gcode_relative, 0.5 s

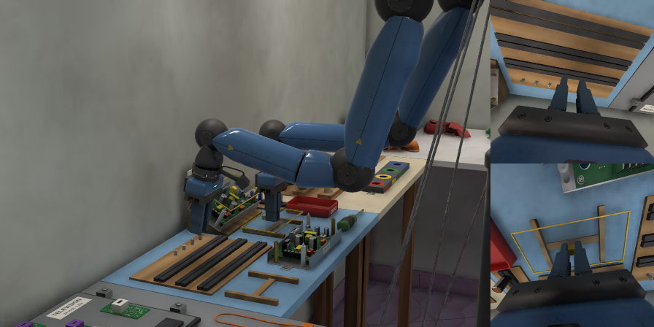R 493 -14 36, 0 0 -100, -7 100 0, 13. L 518 301 95, 17 2 -99, -9 100 0, 20. Base. Camera -392 1637 650, 49 -84 -24, -86 -50 -1

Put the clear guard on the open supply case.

T1 G91 G1 X-31.4 Y23.1 Z58.5 A0.0 B0.0 C0.2 S0.3
